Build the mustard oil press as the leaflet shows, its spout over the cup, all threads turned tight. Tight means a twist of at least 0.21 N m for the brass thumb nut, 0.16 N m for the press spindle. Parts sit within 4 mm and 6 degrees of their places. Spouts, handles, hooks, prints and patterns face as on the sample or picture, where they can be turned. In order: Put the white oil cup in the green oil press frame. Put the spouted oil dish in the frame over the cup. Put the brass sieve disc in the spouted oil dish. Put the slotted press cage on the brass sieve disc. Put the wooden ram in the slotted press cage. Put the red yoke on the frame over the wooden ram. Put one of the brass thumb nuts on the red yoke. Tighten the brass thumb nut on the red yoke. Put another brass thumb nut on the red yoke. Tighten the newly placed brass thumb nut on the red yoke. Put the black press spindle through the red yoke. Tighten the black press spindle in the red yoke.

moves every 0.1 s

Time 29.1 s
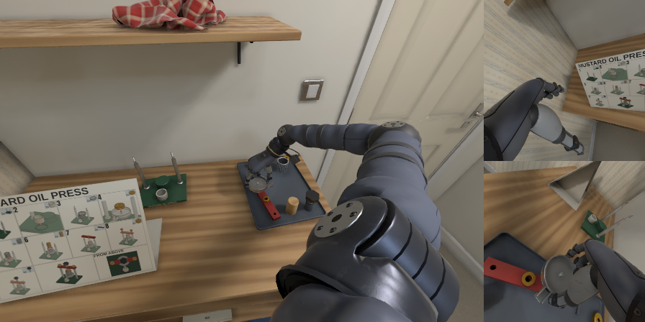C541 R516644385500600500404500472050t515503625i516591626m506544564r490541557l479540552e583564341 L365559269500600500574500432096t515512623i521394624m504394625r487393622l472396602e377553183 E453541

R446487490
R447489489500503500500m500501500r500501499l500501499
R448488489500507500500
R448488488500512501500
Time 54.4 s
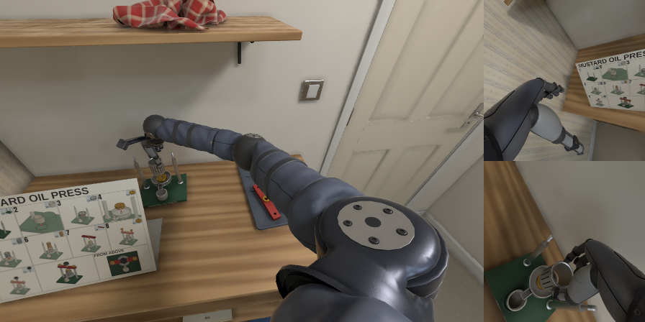C541 R415628397500600500432500573031t515515624i515576625m506545563r490542556l478542551e507577348 L365559269500600500574500432096t515512623i521394624m504394625r487393622l472396602e377553183 E453541

R500515502
R501507500
R501500499500499500500
hold
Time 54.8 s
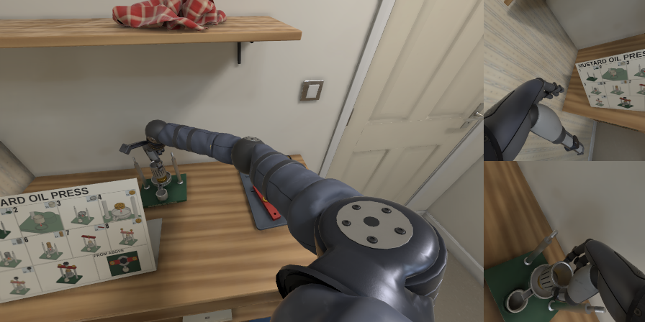C541 R415631398500600500431500573031t515515624i515576625m506545563r490542556l478542551e506579347 L365559269500600500574500432096t515512623i521394624m504394625r487393622l472396602e377553183 E453541

R500499500500500500500
R500499500
R500501499
R500506499
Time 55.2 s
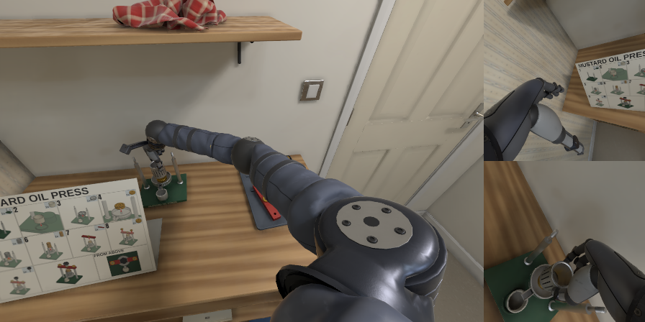C541 R415632397500600500431500573031t515515624i515576625m506545563r490542556l478542551e506579347 L365559269500600500574500432096t515512623i521394624m504394625r487393622l472396602e377553183 E453541

R500510499
R500511500
R500510500
R500509499
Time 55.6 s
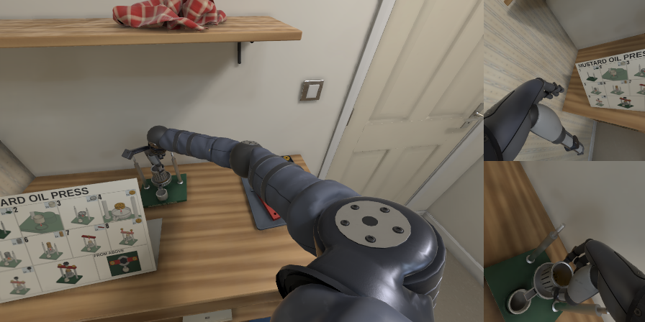C541 R415637397500600500431500573031t515515624i515576625m506545563r490542556l478542551e505581346 L365559269500600500574500432096t515512623i521394624m504394625r487393622l472396602e377553183 E453541

R501507500
R501505500
R500502500
hold
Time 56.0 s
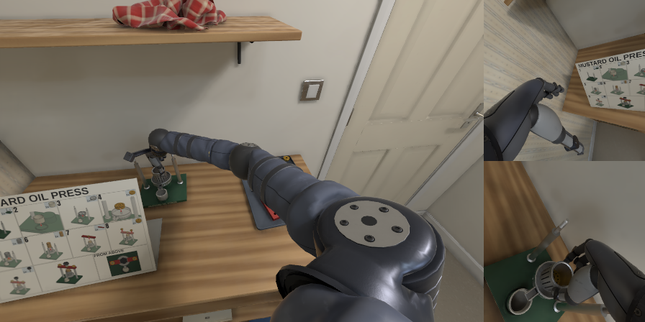C541 R415639398500600500431500573031t515515624i515576625m506545563r490542556l478542551e504582345 L365559269500600500574500432096t515512623i521394624m504394625r487393622l472396602e377553183 E453541

hold
R500500499t500512498i501489498
Rt500504500i500496500
R501499499t500499500i500501500
R501496500t500498500i500502500
R500488500t500497500i500503500
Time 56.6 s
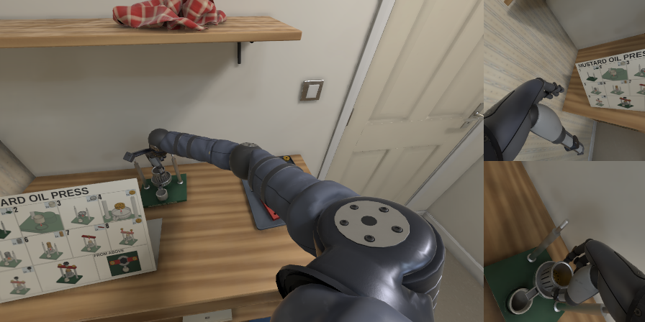C541 R415639397500600500431500573033t515513624i514578626m506545563r490542556l478542551e504582346 L365559269500600500574500432096t515512623i521394624m504394625r487393622l472396602e377553183 E453541

R501478499t500496500i500504500
R506466494t500496500i500505500m500499505r500500503l501498502e515486511
R514460488t500498500m500498507r500499504l501497504e524484515
R524469479m500498507r500500505l500499504
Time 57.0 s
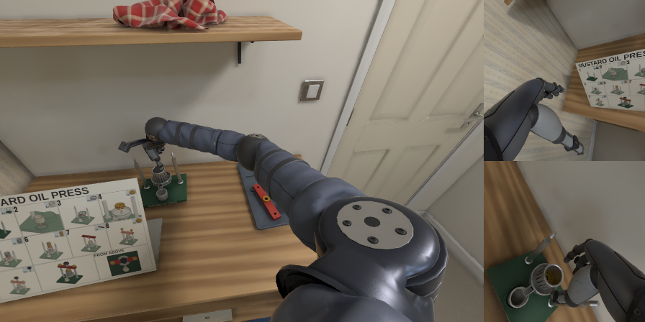C541 R418626395500600501431500573039t515509624i514583626m506544567r490542559l479540553e511577350 L365559269500600500574500432096t515512623i521394624m504394625r487393622l472396602e377553183 E453541

R532483471m500500506r500500504l500499503
R538498467m500500505r500500504
R540507467r500500502l500500502
R544513469r500500502l500500502
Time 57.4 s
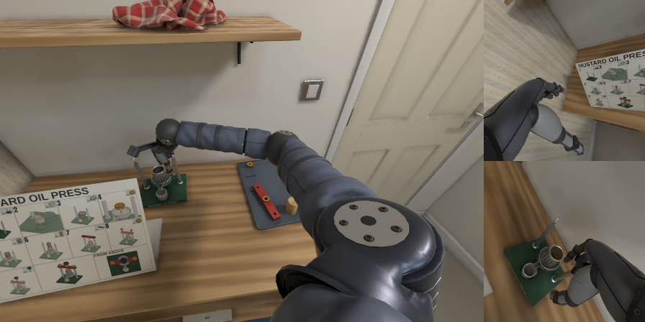C541 R432623382500600501431499573039t515509624i514584625m506543574r490542563l478539556e530578353 L365559269500600500574500432096t515512623i521394624m504394625r487393622l472396602e377553183 E453541

R547513473e549499500
R550511478r500499501l501500502
R551510483r500499501
R553509487499501500500
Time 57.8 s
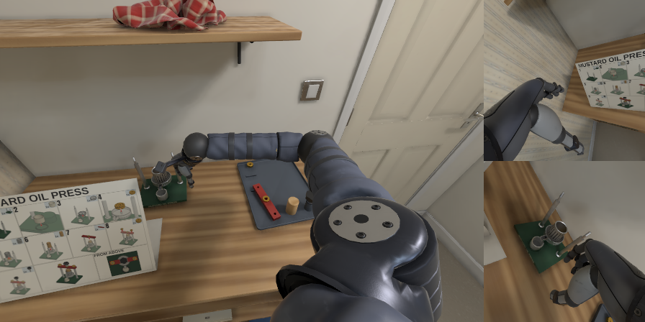C541 R453628373500600501431499573039t515509624i514584625m506543574r490541565l479539559e551577352 L365559269500600500574500432096t515512623i521394624m504394625r487393622l472396602e377553183 E453541

R553508490r500499501l500500501
R554507493
R554507495
R554506496
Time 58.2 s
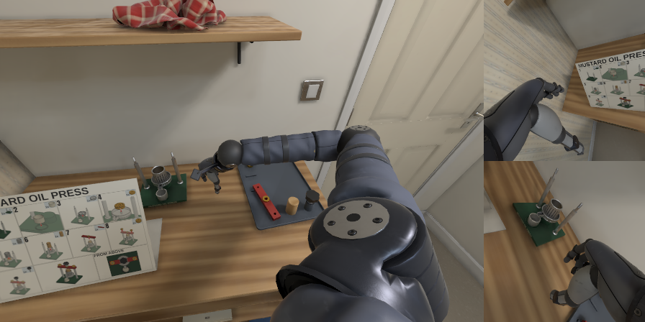C541 R473630370499600500432499573039t515509624i514584625m506543574r490540566l478539559e573569347 L365559269500600500574500432096t515512623i521394624m504394625r487393622l472396602e377553183 E453541

R554506497
R554505498
R554505498
R554505498
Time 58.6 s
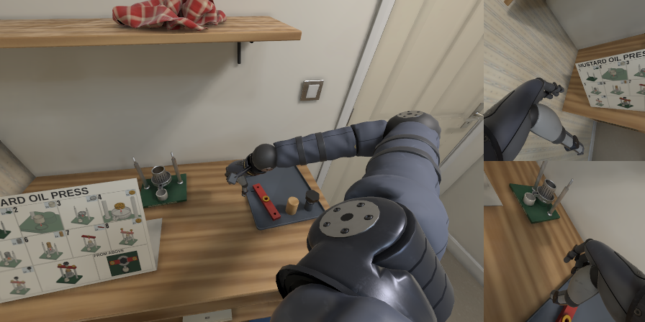C541 R498633368500600500432500573039t515509624i514584625m506543574r490540566l478539559e589555337 L365559269500600500574500432096t515512623i521394624m504394625r487393622l472396602e377553183 E453541

R555506497
R555505498e522467472
R554505498e519471472
R554506498e513474475
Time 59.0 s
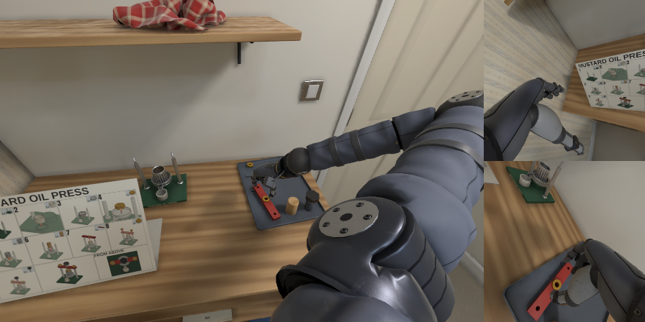C541 R522635368499600500432499573039t515509624i514584625m506543574r490540566l478539559e599540326 L365559269500600500574500432096t515512623i521394624m504394625r487393622l472396602e377553183 E453541

R554508497
R550507498
R545508498
R534508498
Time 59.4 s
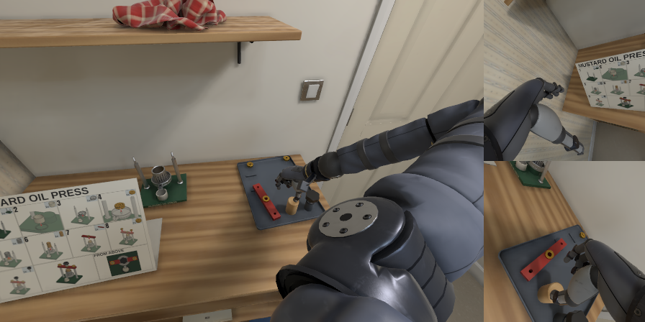C541 R543638367499600500432500573039t515509624i514584625m506543574r490540566l478539559e603532317 L365559269500600500574500432096t515512623i521394624m504394625r487393622l472396602e377553183 E453541

R521508499
R510505500
hold
hold
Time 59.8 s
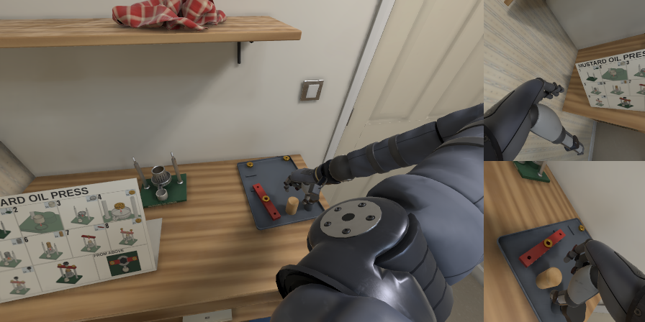C541 R549641366499600500432500573039t515509624i514584625m506543574r490540566l478539559e604532314 L365559269500600500574500432096t515512623i521394624m504394625r487393622l472396602e377553183 E453541

hold
R499505500t500503500i500497500
R499510500t501504500i501496500
R499513501t500502500i500498500
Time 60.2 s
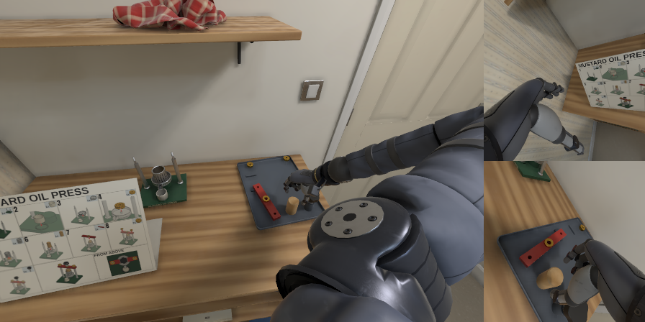C541 R549643366500600500432500573036t515512624i515581625m506543574r490540566l478539559e605534315 L365559269500600500574500432096t515512623i521394624m504394625r487393622l472396602e377553183 E453541

R499513500t500504500i500495500
R499512500t499500500i500501500
R499509500t500499500
R499507500t500499500
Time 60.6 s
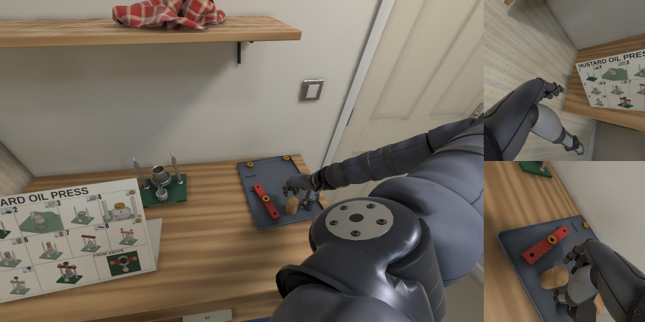C541 R548647367500600500432500573033t514513624i515580626m506543574r490540566l478539560e606540316 L365559269500600500574500432096t515512623i521394624m504394625r487393622l472396602e377553183 E453541

R500505500
hold
hold
hold
Rt500505500i500495500
